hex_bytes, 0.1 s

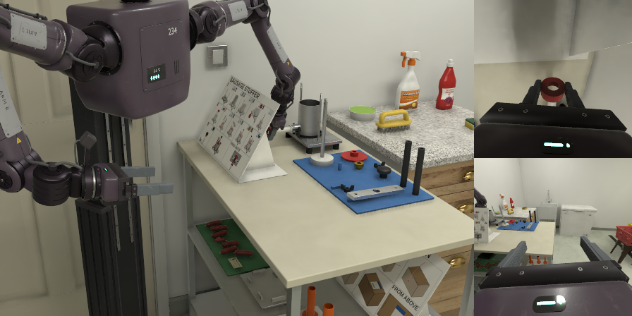R -162 486 1039, 90 14 40, 42 -12 -90, 110. L 120 750 2036, -20 87 46, -31 -50 81, 47. Base. Camera 821, 0 39 92, 100 0 0

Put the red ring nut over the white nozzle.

8008008008008008000007C780080A7FC7947F9A81800800800
